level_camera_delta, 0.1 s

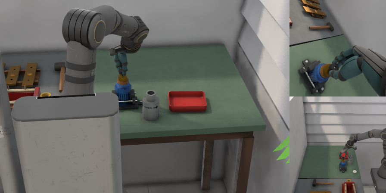R -80 795 1430, 2 100 -1, -38 2 92, 17, tips 13 24 104, 20 54 106, 5 53 105. Base. Camera 935, 0 53 85, 100 1 0

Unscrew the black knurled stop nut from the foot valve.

R499500501501420502485t502513496i499489497m500492497 B500500500
